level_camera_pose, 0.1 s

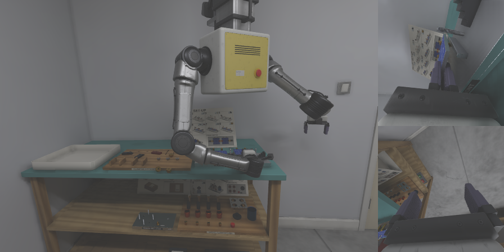R 781 290 1085, -1 100 0, 93 1 -37, 94. L 284 350 898, 9 5 99, 0 100 -5, 6. Base. Camera 1228, -1 20 98, 100 4 0
R695573521499600500593501463094 L571588474509505599500600495006 B500500500

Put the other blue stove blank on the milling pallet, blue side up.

L571589474509505599500600495000
